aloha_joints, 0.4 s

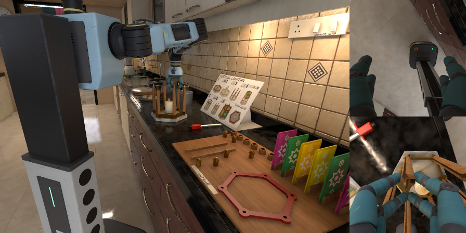R joints 103 35 -114 80 -75 76 120, 550 -199 201, -1 1 -100, -18 98 1, 16, tips 18 -16 130, 19 16 131, -19 6 127, -19 -6 127. L joints 128 67 -106 122 113 -99 144, 378 251 359, 0 0 -100, 0 -100 0, 112, tips 19 66 131, 19 -66 131, -19 -66 131, -19 66 131. Torso joints 790. Base. Camera -524 -570 415, 89 31 -32, 33 -94 1
[2.242, 1.170, -1.857, 2.123, 1.964, -1.722, 2.517, 1.00, 0.019, 0.066, 0.131, 0.019, -0.066, 0.131, -0.019, -0.066, 0.131, -0.019, 0.066, 0.131, 1.799, 0.615, -1.995, 1.389, -1.315, 1.321, 2.092, 0.14, 0.018, -0.016, 0.130, 0.019, 0.016, 0.131, -0.019, 0.006, 0.127, -0.019, -0.006, 0.127, 0.790, 0.000, 0.000, 0.000]

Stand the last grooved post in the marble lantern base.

[2.242, 1.171, -1.857, 2.123, 1.964, -1.722, 2.517, 1.00, 0.019, 0.066, 0.131, 0.019, -0.066, 0.131, -0.019, -0.066, 0.131, -0.019, 0.066, 0.131, 1.769, 0.615, -2.004, 1.390, -1.331, 1.286, 2.095, 0.01, 0.018, -0.003, 0.125, 0.019, -0.007, 0.120, -0.019, -0.006, 0.121, -0.019, 0.005, 0.121, 0.790, 0.000, 0.000, 0.000]
